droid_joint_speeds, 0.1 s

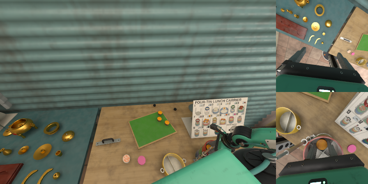R joints 51 113 -106 129 -114 28 -9, 221 -518 144, 19 11 -97, 53 -85 1, 37. L joints -27 131 26 100 125 -77 25, 548 402 502, 0 0 -100, 0 -100 0, 110. Torso joints 788. Base. Head -20 40. Camera 133 -30 788, 72 -26 -65, -34 -94 0

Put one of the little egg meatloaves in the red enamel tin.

[-0.01, -0.01, 0.00, -0.01, 0.02, 0.00, -0.01, 0.74, 0.00, 0.00, 0.00, 0.00, 0.00, 0.00, 0.00, 0.00, 0.000, 0.000, 0.000, 0.00, 0.00, 0.00]
